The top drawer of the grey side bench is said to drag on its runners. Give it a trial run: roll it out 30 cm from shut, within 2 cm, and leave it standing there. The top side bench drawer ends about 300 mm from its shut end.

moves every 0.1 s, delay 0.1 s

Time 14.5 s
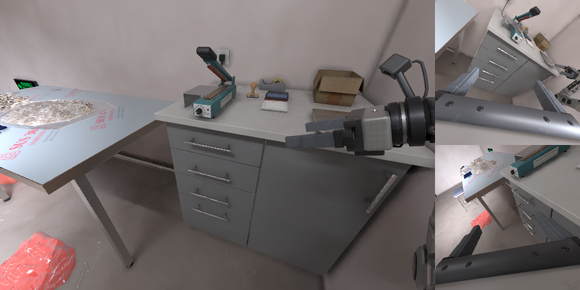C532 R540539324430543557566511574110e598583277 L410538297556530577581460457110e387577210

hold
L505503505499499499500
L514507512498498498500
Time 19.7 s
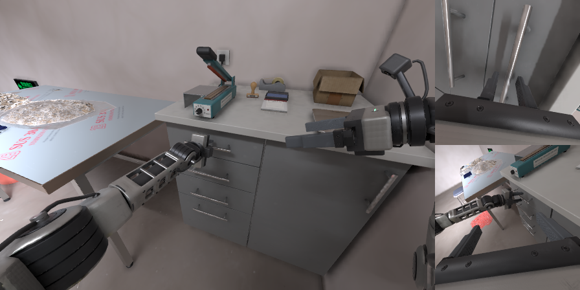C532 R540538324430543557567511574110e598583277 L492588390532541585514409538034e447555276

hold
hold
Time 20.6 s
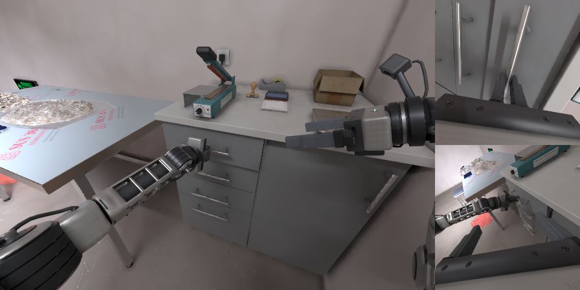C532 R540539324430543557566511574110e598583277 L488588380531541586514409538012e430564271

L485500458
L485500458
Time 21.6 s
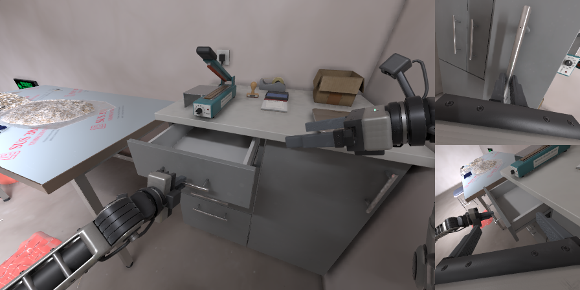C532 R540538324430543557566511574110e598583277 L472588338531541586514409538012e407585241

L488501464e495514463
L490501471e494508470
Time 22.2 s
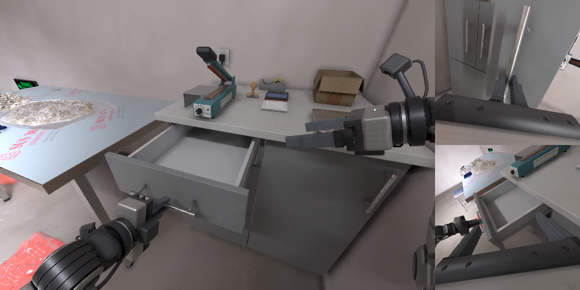C532 R540538324430543557566511574110e598583277 L465588320532541586514409538012e404592222

hold
hold
L501501498500501500523
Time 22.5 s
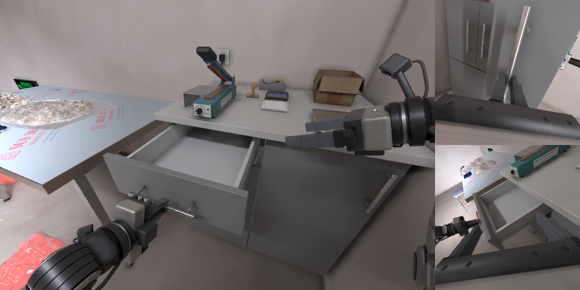C532 R540538324430543557566511574110e598583277 L465588320532541586514409538012e404592221

hold
hold
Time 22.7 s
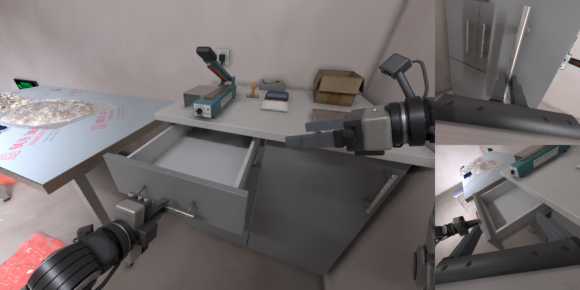C532 R540538324430543557566511574110e598583277 L465588320532541586515409538017e404592221

hold
L499499499
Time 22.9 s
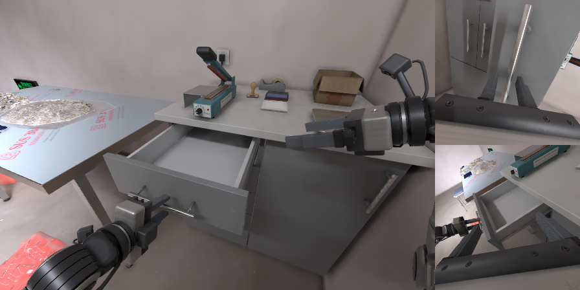C532 R540538324430543557566511574110e598583277 L465589319532541585515409538035e404592221

L497497495
L495494488500500500530
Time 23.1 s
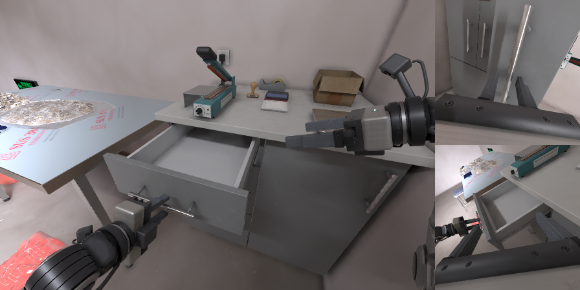C532 R540538324430543557566511574110e598583277 L465588319533541585515409538035e403592221

L489491479
L484488474500500500540
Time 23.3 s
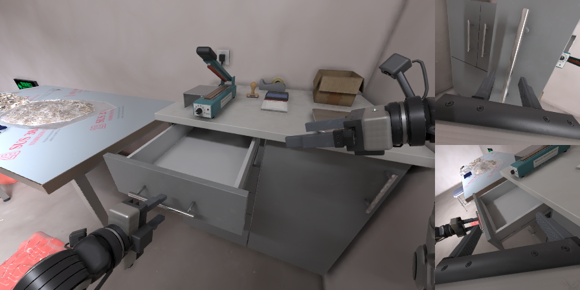C532 R540538324430543557566511574110e598583277 L464587316533541585515409538061e402591219

L477490475500500500540
L472493478500500500524e473476469
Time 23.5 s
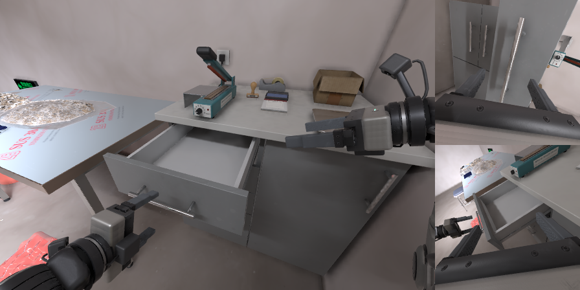C532 R540538324430543557566511574110e598583277 L460584310533541585515409538101e399589214

L468495482e472470468
L468497486e475468470
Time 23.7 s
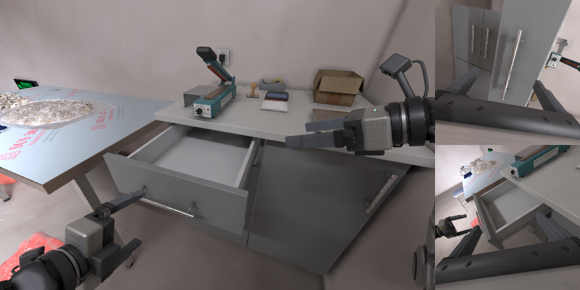C532 R540538324430543557566511574110e598583277 L453583305532541585515409538110e393584207

L473499490
L480500494
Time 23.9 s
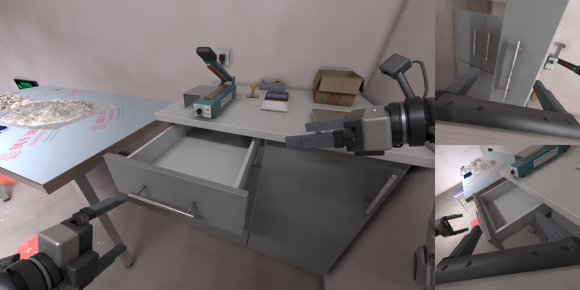C532 R540539324430543557566511574110e598583277 L446582302532541585515409538110e387578200

L490500498
L497500500
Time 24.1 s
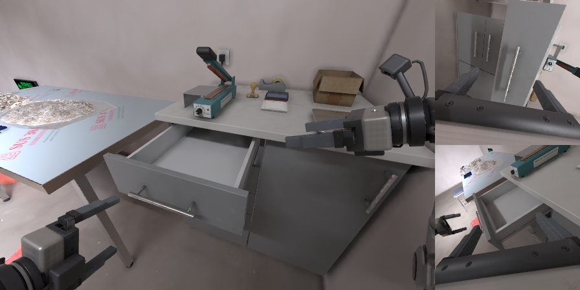C532 R540539324430543557566511574110e598583277 L443582301532541585515409538110e385573196

hold
hold
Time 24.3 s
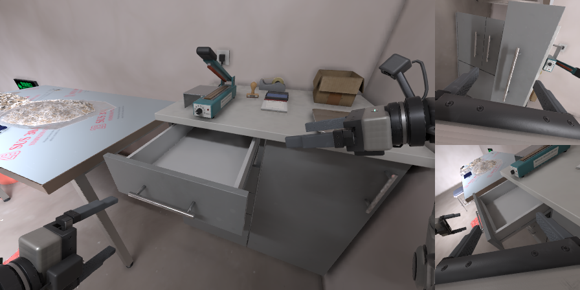C532 R540539324430543557566511574110e598583277 L442582301533541585515409538110e384572196

hold
hold
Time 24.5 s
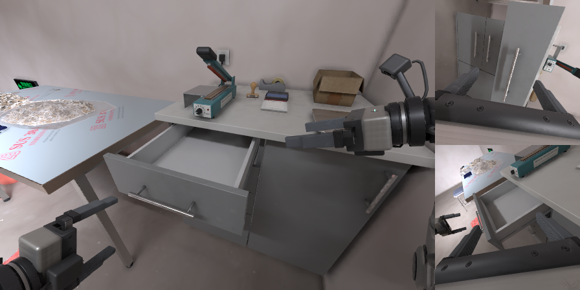C532 R540539324430543557566511574110e598583277 L442582301532541585515409538110e384572196

hold
hold
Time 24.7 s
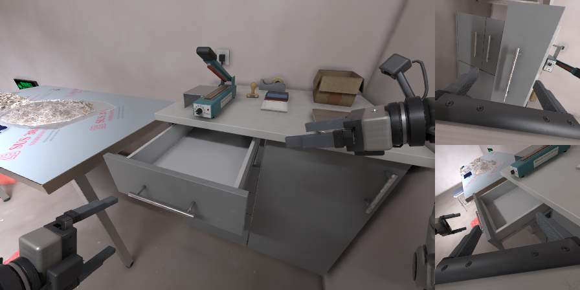C532 R540539324430543557566511574110e598583277 L442582301532541585515409538110e384572196

hold
hold
